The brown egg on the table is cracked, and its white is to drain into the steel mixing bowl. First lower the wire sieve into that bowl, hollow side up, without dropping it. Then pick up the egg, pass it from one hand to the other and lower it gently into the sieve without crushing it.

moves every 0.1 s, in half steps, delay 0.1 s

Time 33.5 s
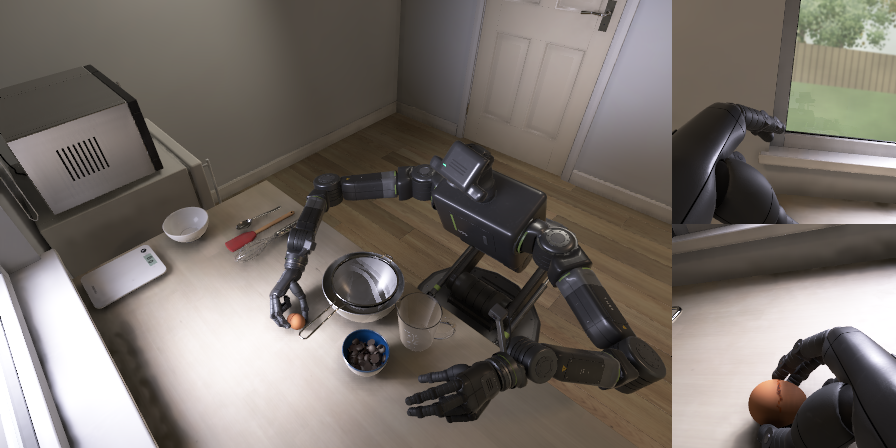C541 R457726414534565432416489447038t515519625i524572625m506572626r490540561l479540555e479709536 L525678339409540505531562572096t515512623i523394624m506394625r490460566l478461560e646710367

R502488502r500501498l500501498 L501496514496502501500t500490501i500513501m500510500
R502474502 L498492531492508500500t500489501i501514501m500512500
R502458502500498500500 L496488552486514501500t500487500i501511500m500512500
R505440503500496498500r499501499e498472490 L495482573480518502500t500488500i500504500m500512500
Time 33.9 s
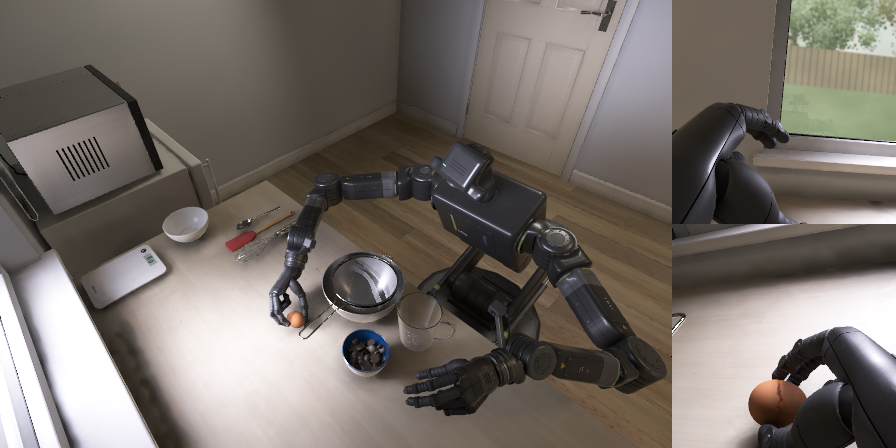C541 R457722414534565432416489447038t515519625i524572625m506572626r490541559l479541553e479708536 L524677343409541507534565568080t515502624i524409626m506405625r490460566l478461560e646710367

R509424504499492496500 L491482586478522501500t500495500i500504500m500505500
R513412505499486496500 L491480594476526501500t500495500i500504500m500505500
R522404506499482494500 L490478598474526501500t500494500i500503500r500500499l501500499e498476498
R530406508498480492500 L490480600472526502500t500499500i500500499m500501500l501500500
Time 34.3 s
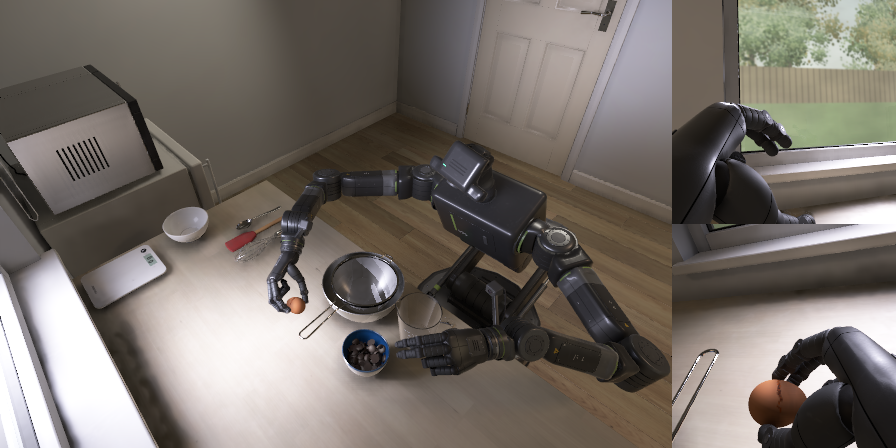C541 R459706414541564435420491441038t515519625i524572625m506572626r490541558l478541553e479702534 L523674362410541515543575550063t515492624i524415626m506414625r490460566l478461560e647708367

R543414512498476492500 L490478598474526501500t500495500i500503500m500503500
R556424515498474490500 L490480600473526499500t500501500i500501500m501501500
R569434518498474490500 L490478598473526499500
R580442520498474490500 L492478598474526501500
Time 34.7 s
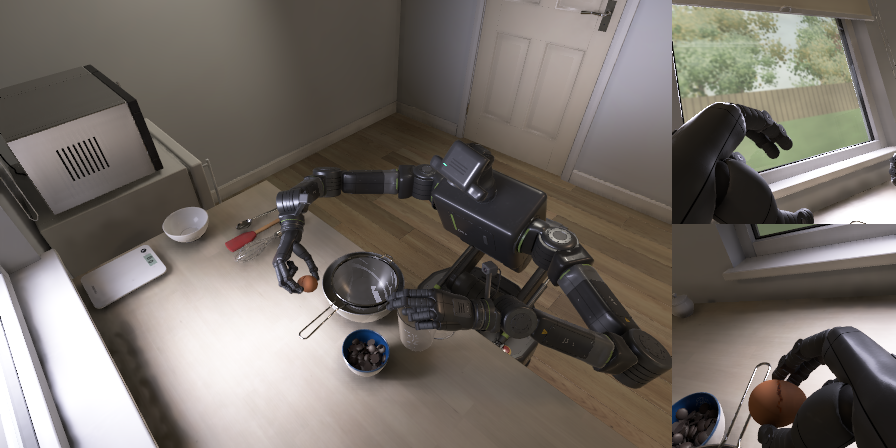C541 R472688417557560444432496427038t515519625i524572625m506572626r490541558l478541553e479696531 L521669385414545524550584522058t515490624i524416625m507416625r490460566l479461560e645700366

R586448523498472490500t502508499i499497500 L492478598474526501500
R590452522498472490500 L490478598474526501500
R588454523498474490500 L489480596476526501500e461466500
R582458520498476490500e500490492 L490482590478524501500e460470502
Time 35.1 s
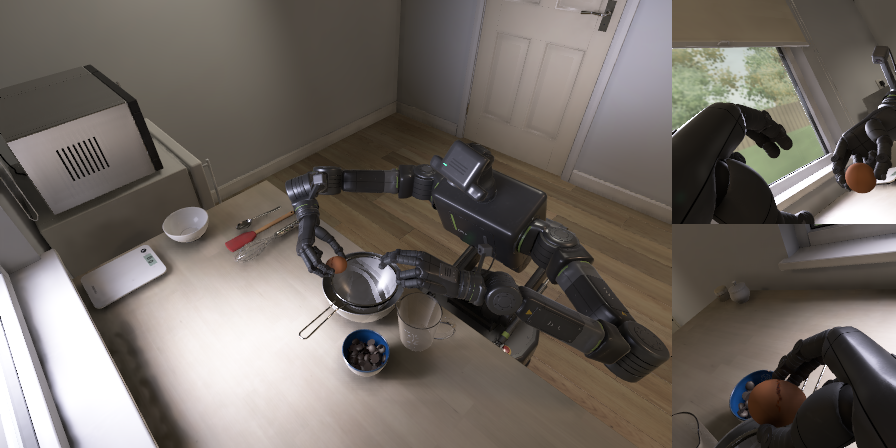C541 R491677422571555455448499415038t516519625i523572626m506572626r490541558l478541553e479694531 L519666405419549531551586496059t515490624i524416625m507416625r490460566l479461560e638693366

R569464518498478492500 L493484577480520500500
R554470515499482494500 L496484560484514501500
R537480511499488494500t499508499 L498490541490510500500
R521488504499494496500 L499494525494506501500
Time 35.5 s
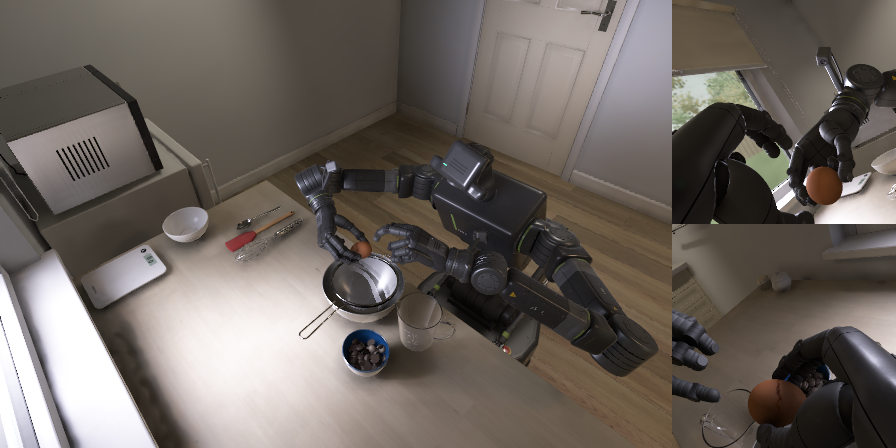C541 R502672425578551464458500409038t516519625i523572626m506572626r490541558l478541553e480693530 L518663418422553533549585481059t515490624i524416625m507416625r490460566l479461560e633690367

R511494502
hold
L502498502500500500500
hold
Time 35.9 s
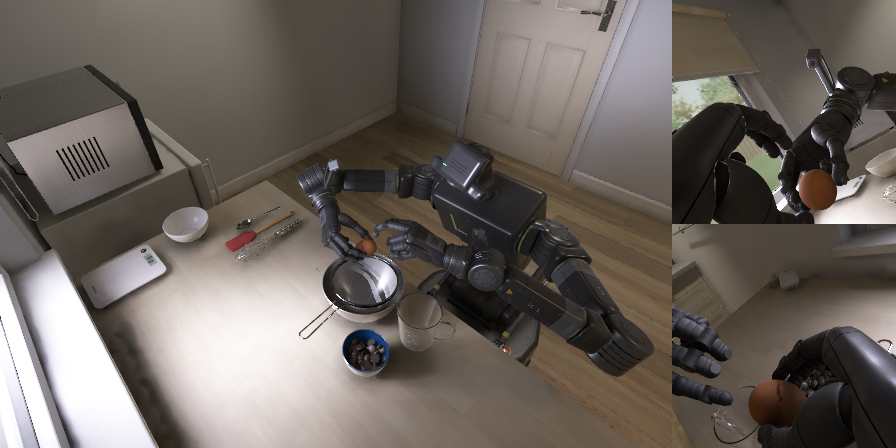C541 R504671425579550465460500408038t515519625i523572626m506572626r490541558l478541553e480693529 L518663419422553534548585479059t515490624i524416625m507416625r490460566l479461560e631689367

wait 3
L502498502
hold
hold
L496500503t500498500i500502500m500502500
L489506506t500496500l500500499
L476514513t500490499i500505500m499505499r500499498l500499498
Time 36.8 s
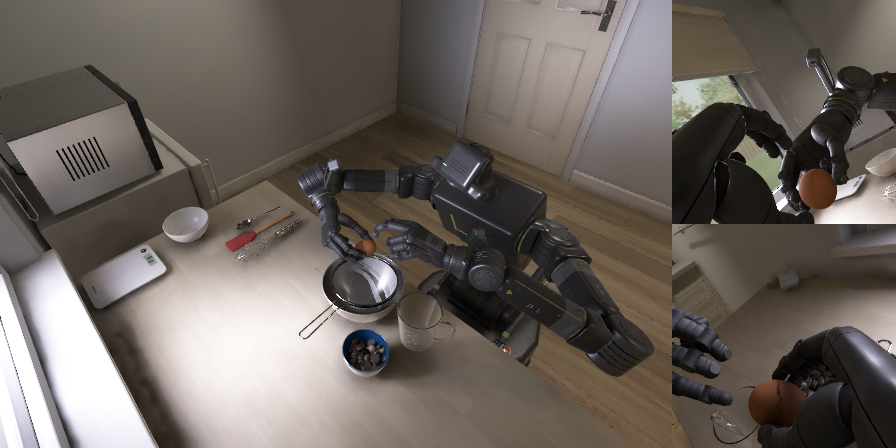C541 R504671425579550465460500408038t515519625i523572626m506572626r490541558l478541553e480693529 L517663419422553534548585479059t515490624i524417625m507416625r490460566l479461560e631690367

L467520517t500497500i500502500m500502500r500499500l500499500
L467522517t500502500i500499500m500499500r500500501l500500501
L470520514i500498500
L476516513m500499500
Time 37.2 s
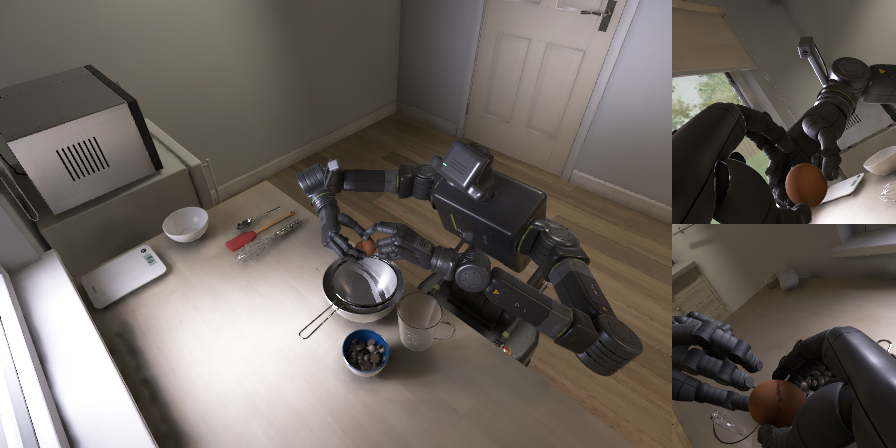C541 R504671425579550465460500408038t515519625i523572626m506572626r490541558l478541553e480693529 L511667422422553534549585479051t515485624i524419625m506419625r490460565l479460559e625690367

L480512512
L487508507t500501500e484500503
L493504506
hold
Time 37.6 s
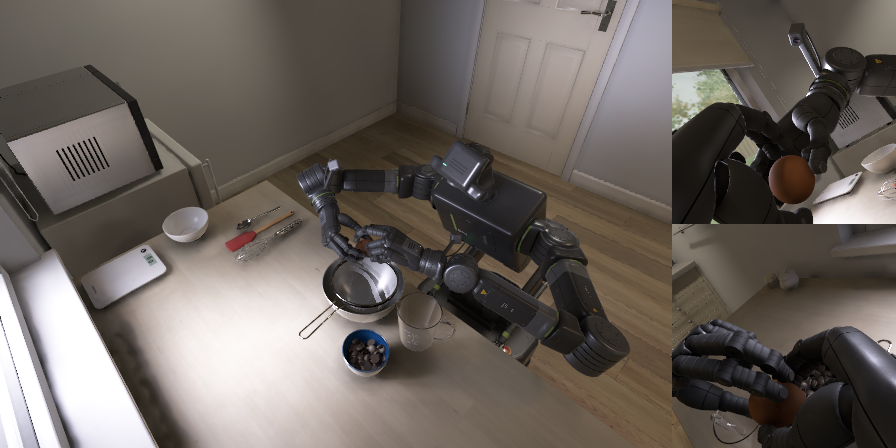C541 R504671425579550465460500408038t515519625i523572626m506572626r490541558l478541553e480693529 L506671424422553534549585479055t515488624i524418625m506418625r490460566l479461560e620691368

hold
hold
hold
Lt500497500i500503500m500503500
Lt500495500i500505500m500505500
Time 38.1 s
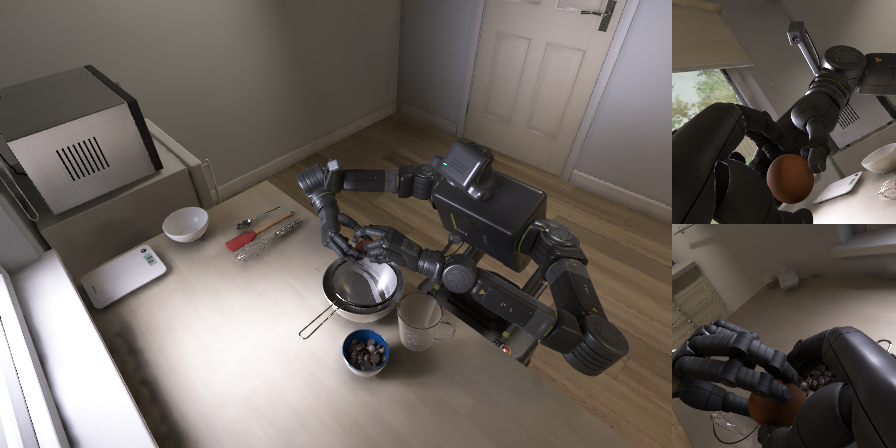C541 R504671425579550465460500408038t515519625i523572626m506572626r490541558l478541553e480693529 L506671424422553534549585479054t515488624i524419625m506419625r490460566l479461560e620691368

Lt500495500i500505500m500505500
Lt500496500i500505500m500505500
Lt500496500i500505500m500505500
Lt500496500i500505500m500505500
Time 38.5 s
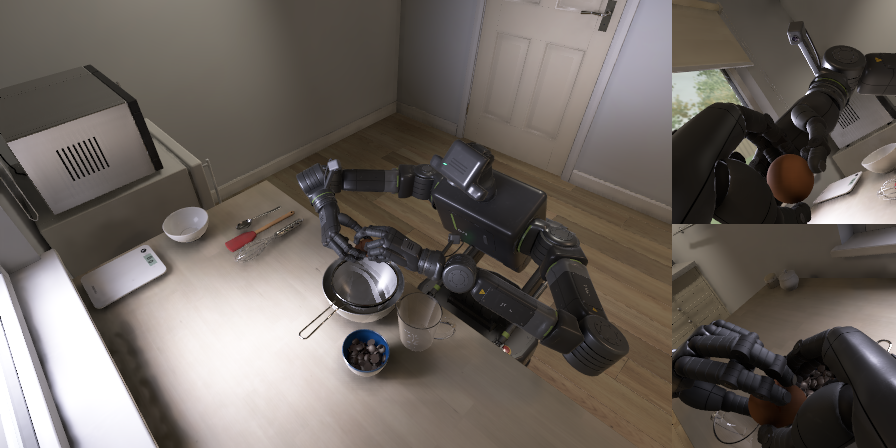C541 R504671425579550465460500408038t515519625i523572626m506572626r490541558l478541553e480693529 L506671424422553534549585479043t515483624i524425625m506425625r490460566l479461560e620691368

Rt501508499m500496499 Lt500496500i500505500m500505500
Lt500501500i500502500m500505500
Lt500499500m500501500
Lt500493499i499503499m500501499r500500498l500500498
Lt500492499r500500497l501500497
Lt500492499i500504499m500503499r500500497
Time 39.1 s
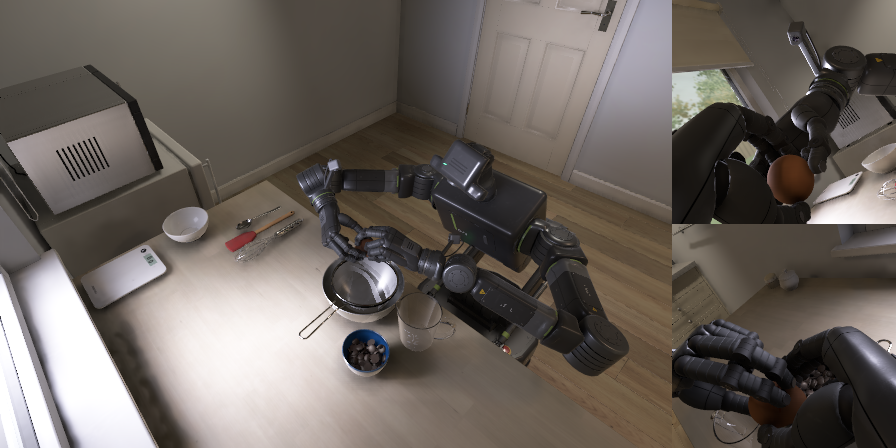C541 R504671425579550465460500408038t516519625i523572626m506572626r490541558l478541553e480693529 L506671424422553534549585479038t515482624i524428625m506429625r490460566l479461559e620691368

Lr500500497l501499497
Lr500500497
Lr500500497l500500498
Rt501506499i500498499m500497499 Lr500499498l500500498
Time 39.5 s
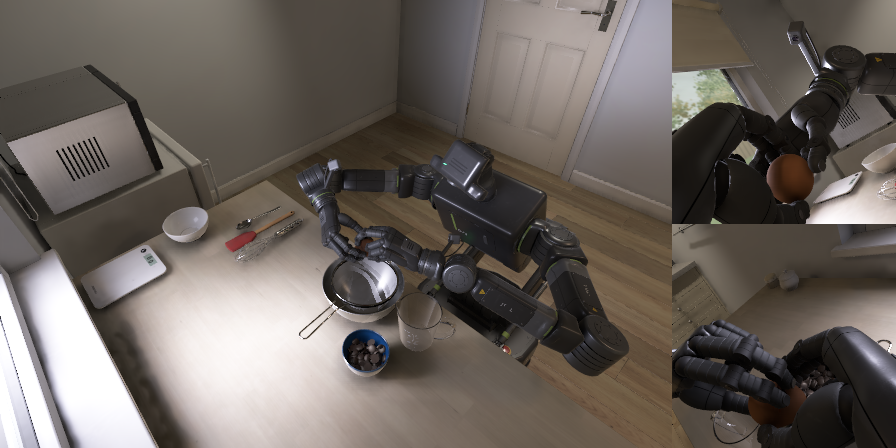C541 R504671425579550465460500408038t516519625i523572626m506572626r490541558l478541553e480693529 L506671424422553534549585479037t515481624i524428625m507429625r490460561l479460555e620691368

Rt500502500i500499500m500499500
Rt500499500i500501500m500501500
Rt500499500i500501500m500501500 Lt501493499r499499499l500499499
Rt500498500i500502500m500502500
Rt500498500i500503500m500503500
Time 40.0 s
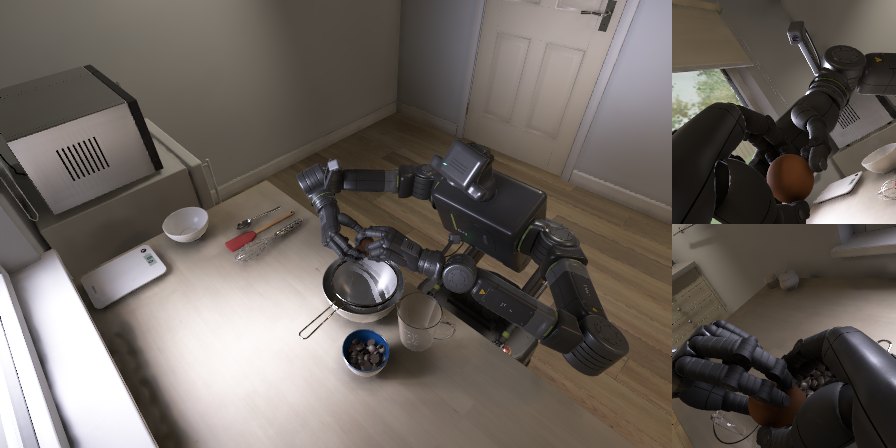C541 R504671425579550465460500408041t516517625i523574625m506574626r490541558l478541553e480693529 L506671424422553534549585479037t515481624i524428625m507429625r490459559l478459553e620691368

Rt500495500i500506500m500507500r500500501l500500501
Rt500493500i500509500m500509500r500500502l501498503
Rt500495500i500507500
Rr500500502l501498503
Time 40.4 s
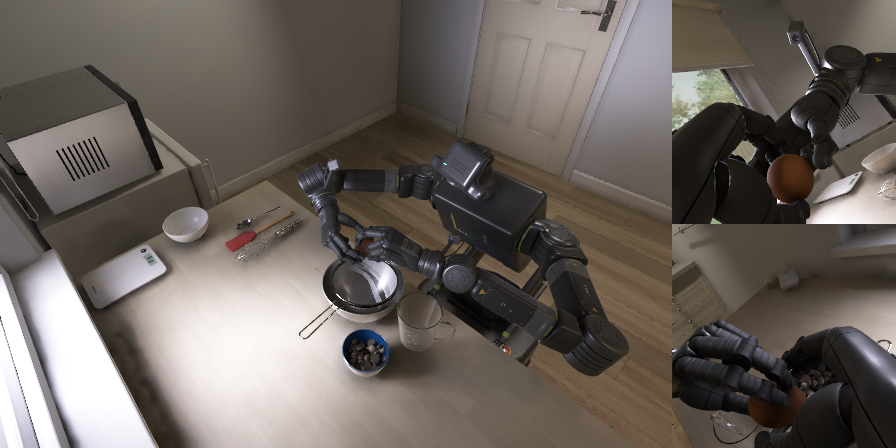C541 R504671425579550465460500408057t515511625i524583625m506583626r490541560l479539555e480693529 L506671424422553534549585479037t515481624i524429625m507429625r490459559l478459553e620691368

Rr500500502l500500502
Rr500500502l500500502
R500496502r500500502
R491492506r500500502l500500502
R478484511r500500502
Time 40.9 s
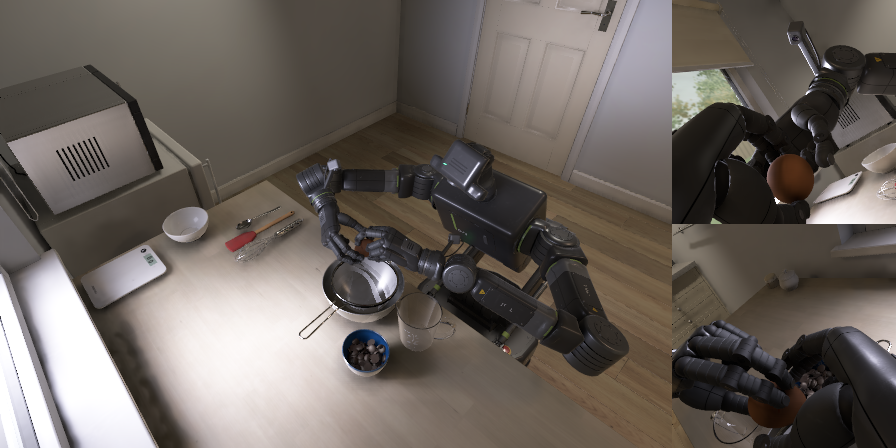C541 R504671425579550465460500408058t515510625i524584625m506584626r490541563l479539558e480693529 L506671424422553534549585479037t515481624i524429625m507429625r490459559l478459553e620691368

R457474519r500500502
R440468525
R426472529r500499501 L501500504498500498500
R421478531r500499501 L501504506493500497500
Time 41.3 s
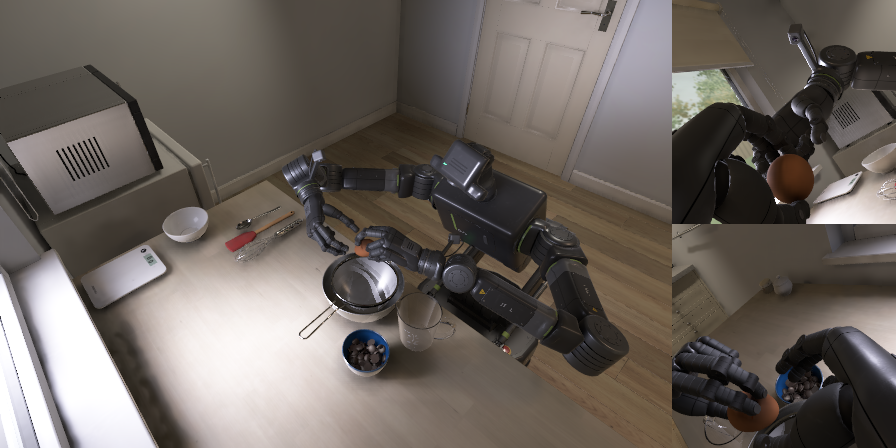C541 R491665430579550465460500408058t515510625i524584625m506584626r490541565l478539559e480691529 L506671424422554533549584478037t515481624i524429625m507429625r490459559l478459553e620691368

R417486531 L504506507489502494500
R419490531 L504510511484502491500
R430494527 L505514513477502488500
R447498519 L506518517472504485500
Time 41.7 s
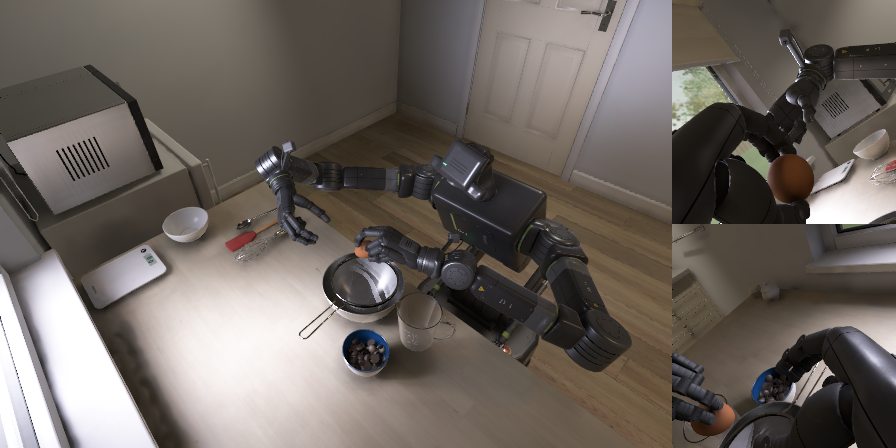C541 R475663436580550465460500408058t515510625i524584625m506584626r490540566l478539559e480689528 L506673425425560529553580470037t515481624i524429625m507429625r490459559l478459553e620687368

R464498512 L506520517468504484500
R479496508 L506522517468504484500
R493496504 L505522515468502484500
R500498502 L505522515468502484500
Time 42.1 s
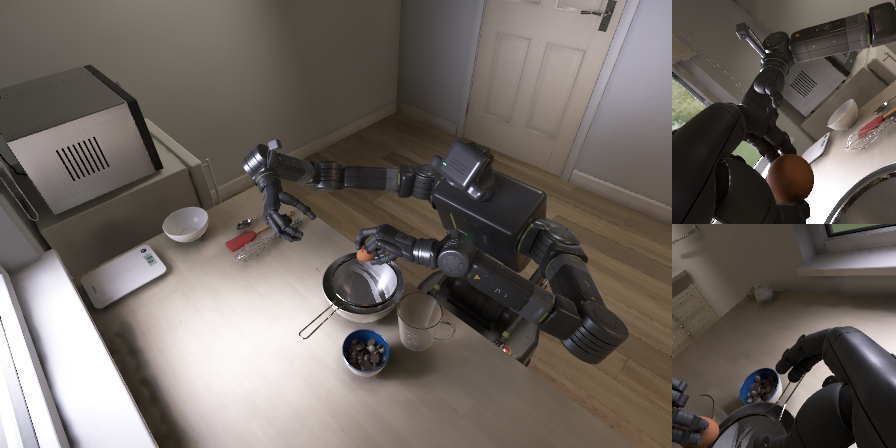C541 R468663439580550465460500408058t515510625i524584625m506584626r490540566l478539559e481687525 L507679428433573516560565452037t515481624i524429625m507429625r490459559l478459553e618682370

L504522518468504482500e479466515
Re499496496 L504522518468504482500
L504522518468502484500
L506522517470502484500
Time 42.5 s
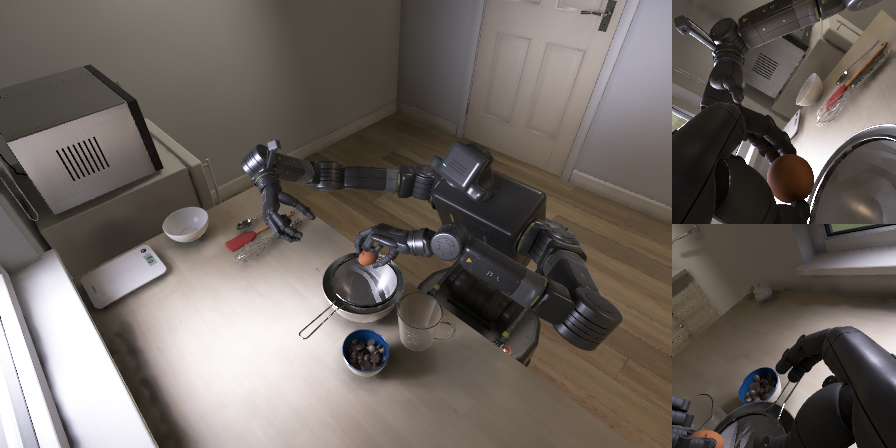C541 R468664439580550465460501408058t515510625i524584625m506584626r490540566l478539559e481687525 L508685431443582498565543438037t515481624i524428625m507429625r490459559l478459553e614675373

L505526515470504484500
L503528514471504486500
L500536510472502485500
L497542507475502487500
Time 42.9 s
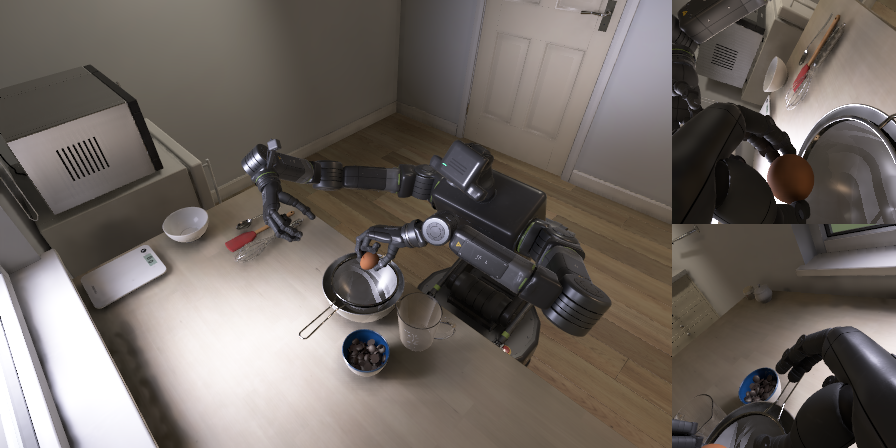C541 R468664439579550465460500408058t515510625i524584625m506584626r490540566l478539559e481687526 L508691433452586481567521429037t515481624i524428625m507429625r490459559l478459553e608669378

L496550503477502488500e474494513
L496556499482502491500e476500511
L493558495486502493500e477508507
L493556493491502496500
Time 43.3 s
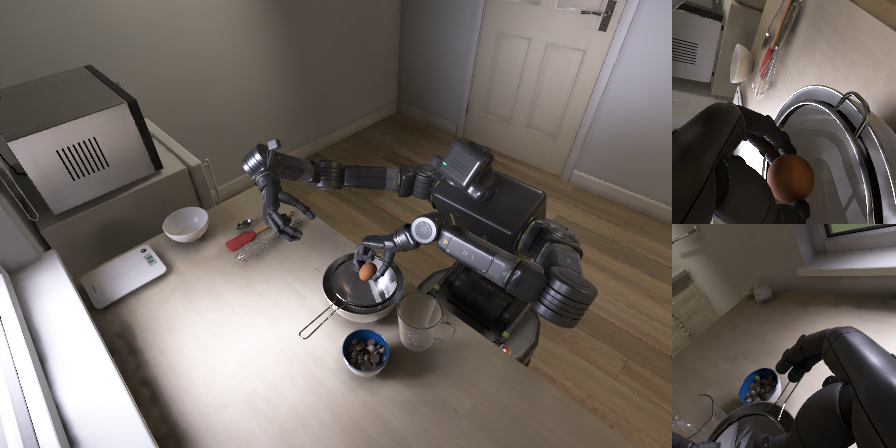C541 R468663439579550465460500408058t515510625i524584625m506584626r490540566l478539559e481686526 L507703433459585468567505426037t515481624i524428625m507429625r490459559l478459553e603667381

L494550493493502497500
L497542495
L497532496
L499526496
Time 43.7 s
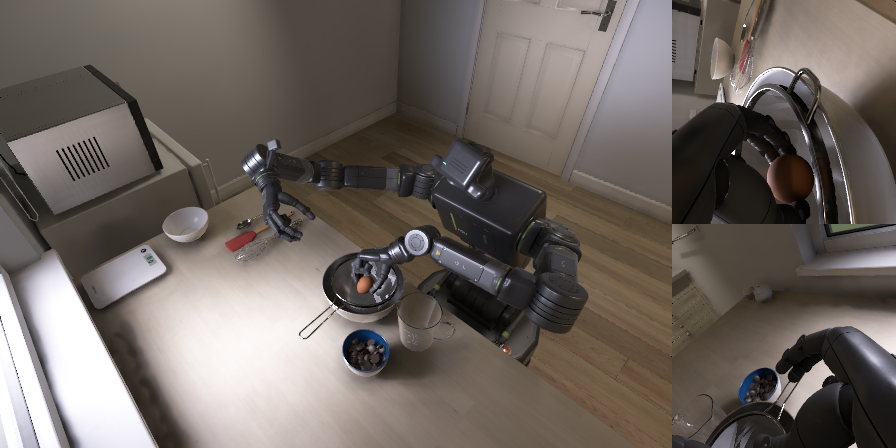C541 R468664439579550465460500408058t515510625i524584625m506584626r490540566l478539559e481686526 L505713431460585465566500425037t515481624i524428625m507429625r490459559l478459553e600671381

L502516498
L502508498
hold
hold
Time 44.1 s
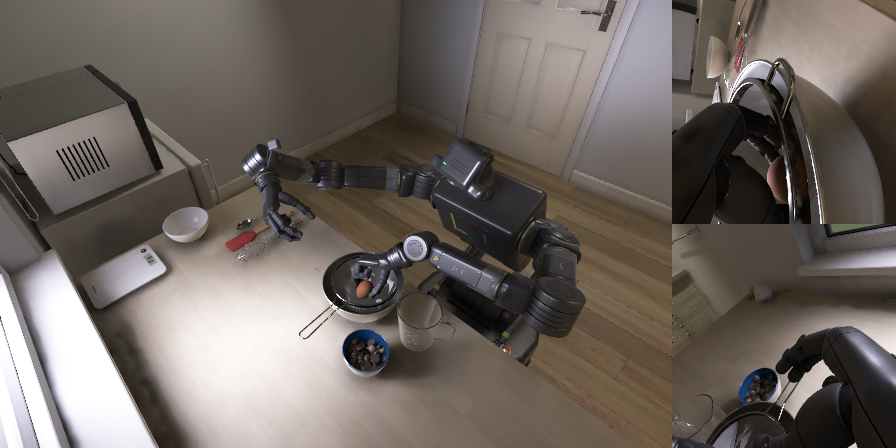C541 R468663439579550465460500408058t515510625i524584625m506584626r490540566l478539559e481686526 L505717431460585465566500425037t515481624i524428625m507429625r490459559l478459553e600673380

L502498500
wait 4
R504496499 L504496499
hold
hold
hold
L502500500
L502504500
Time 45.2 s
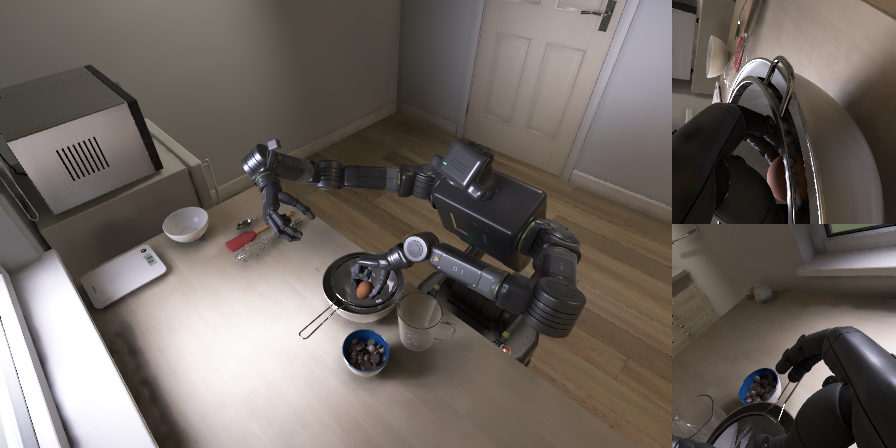C541 R468663439579550465460500408058t515510625i524584625m506584626r490540566l478539559e481686526 L505717431460585465566500425037t515481624i524428625m507429625r490459559l478459553e600673380

L502506500
L504506501
L504508501
L502498500
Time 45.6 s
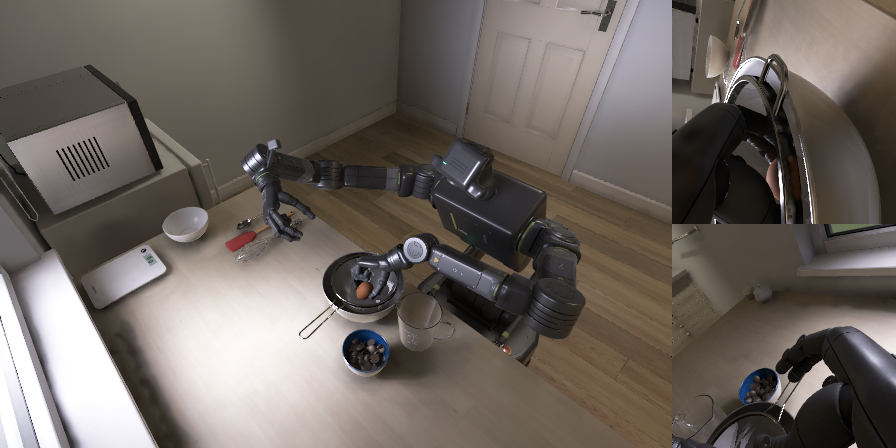C541 R468663439579550465460500408058t515510625i524584625m506584626r490540566l478539559e481686526 L505718431460585465566501425037t515481624i524429625m507429625r490459559l478459553e600674379

hold
hold
hold
hold
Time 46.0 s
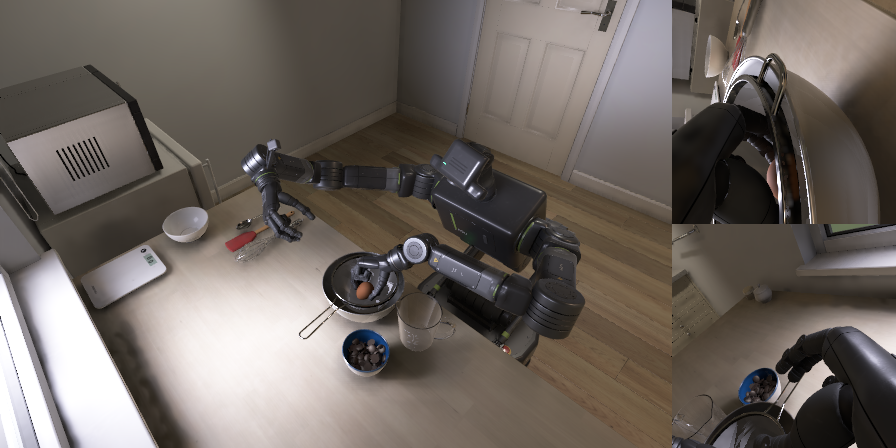C541 R468664439579550465460500409058t515510625i524584625m506584626r490540566l478539559e481686525 L505718431460585465566500425037t515480624i524429625m507429625r490459559l478459553e599674380

hold
Lt501494499i499503500r500499499
Lt500498500i500501500m500501500
Lt500501500i500500499m500499500r500501500
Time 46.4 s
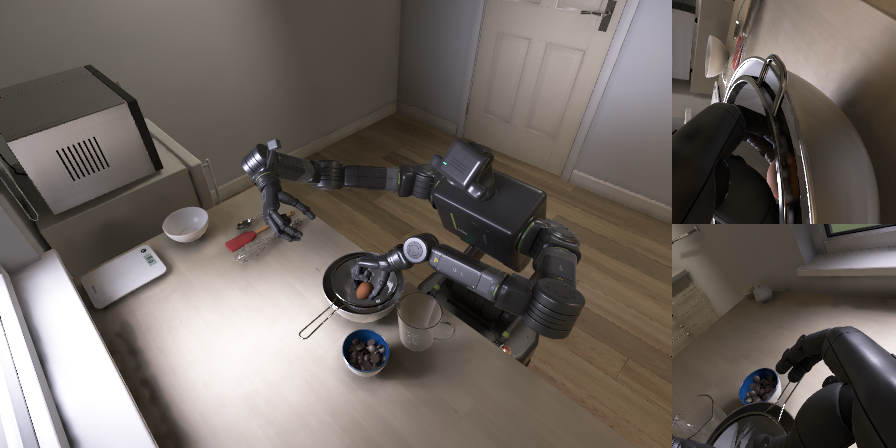C541 R468663439579550465460500408058t515510625i524584625m506584626r490540566l478539559e481686526 L505718431460585465566500425037t516480624i524428625m507429625r490458558l478459553e599674380

Lt500501500i500499500m500499500r500501501
Lt500502500i500498500m500498500
Lt500502500i500497500m500497500
Lt500504500i500495500m500495500
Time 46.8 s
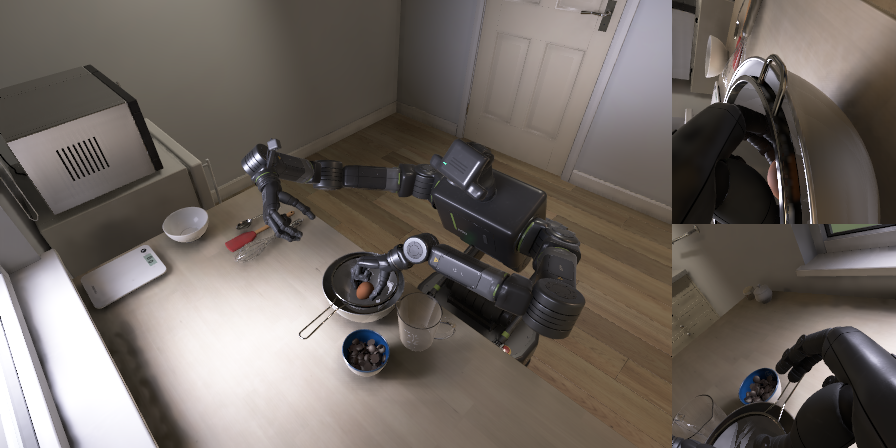C541 R468663439579550465460500408058t515510625i524584625m506584626r490540566l478539559e481686526 L505718431460585465566500425041t515483624i524426625m507427625r490459559l478459553e600674380

Lt500505500i500493500m500492500r500500502l500502502
Lr500500504l501502503
Ll501502503
Lr500499503l501501503
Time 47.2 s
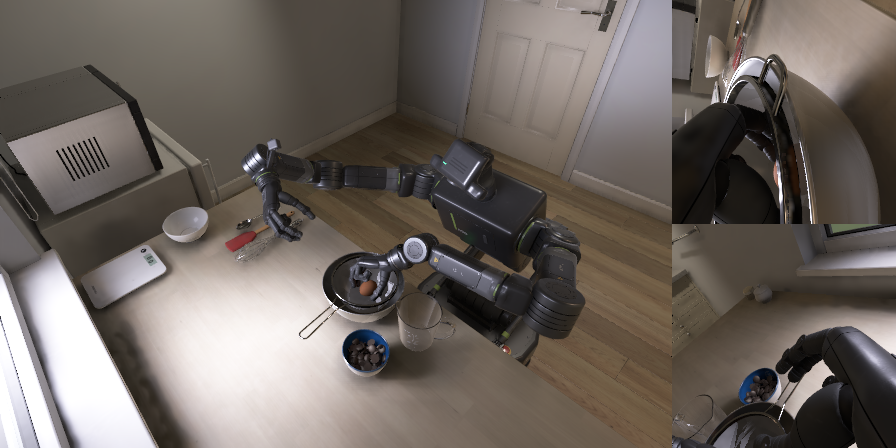C541 R468663439579550465460500409058t515510625i524584625m506584626r490540566l478539559e481686526 L505718431460585465566500425052t515487624i524420625m507420625r490459561l478461555e600674380

Li499499500r500500502
Lr500500502l500500502
L504492501
L507486503r500500502
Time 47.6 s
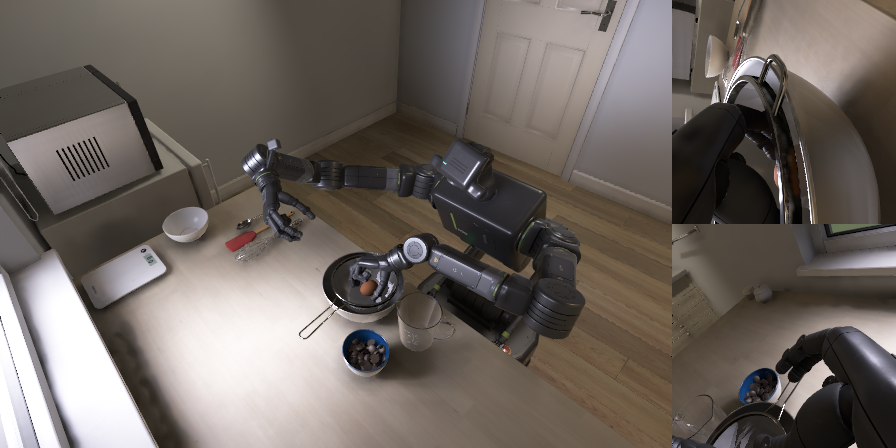C541 R468663439579550465460500409058t515510625i524584625m506584626r490540566l478539559e481686526 L505718431460585465566500425054t515488624i523419625m507419625r490459565l479462558e600674380

L507472505l500499501
L509458506r500501501
L509440506
L511426506
